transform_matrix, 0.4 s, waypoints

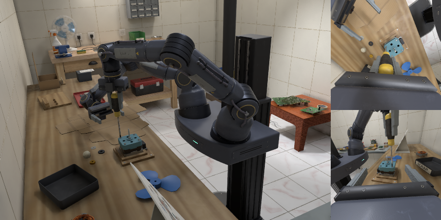R 469 -207 131, -26 96 -7, 97 26 0, 110. L 467 -88 227, 0 -1 -100, -78 63 0, 29. Base. Camera 727 977 640, -38 -84 -38, -90 43 -5
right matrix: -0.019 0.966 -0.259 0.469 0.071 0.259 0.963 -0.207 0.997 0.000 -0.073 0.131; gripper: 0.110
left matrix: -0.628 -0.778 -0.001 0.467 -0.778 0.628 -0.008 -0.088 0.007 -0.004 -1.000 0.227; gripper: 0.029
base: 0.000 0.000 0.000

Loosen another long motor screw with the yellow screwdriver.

right matrix: -0.019 0.966 -0.258 0.469 0.071 0.259 0.963 -0.207 0.997 0.000 -0.073 0.131
left matrix: 0.295 -0.955 0.000 0.467 -0.955 -0.295 -0.005 -0.089 0.005 0.002 -1.000 0.225; gripper: 0.000
